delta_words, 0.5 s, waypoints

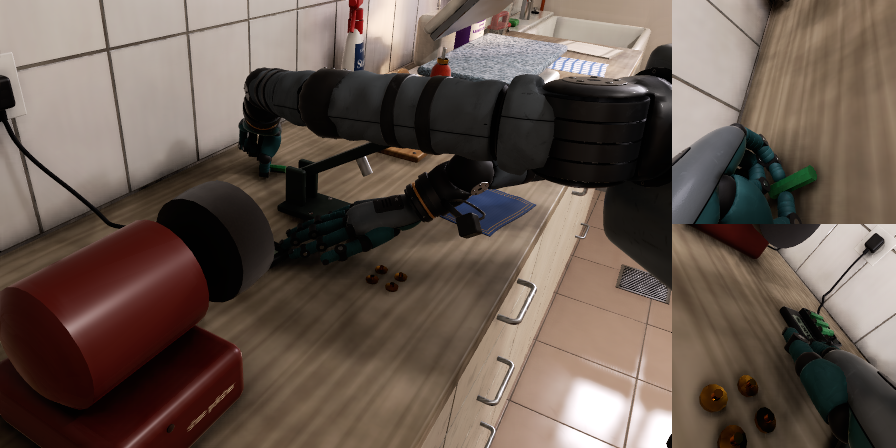R 46 474 673, -27 96 3, -96 -26 -9, 29, tips 56 103 74, 26 141 100, 5 153 102, -18 145 97, -39 120 88. L -113 454 956, -14 99 0, 4 1 -100, 3, tips 18 -34 105, 19 -59 106, 6 -44 71, -10 -40 63, -21 -39 57. Camera 449, 2 50 86, 100 -5 0

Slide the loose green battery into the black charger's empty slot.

R right 1 down 4 away 1 tipright 1 close 4t500500500i501503496m501492509r500500500l499502496 L up 11 near 10 tipnear 1 cw 2 tipleft 2 close 3t500496499i501505499m500500495r500499495l500499496
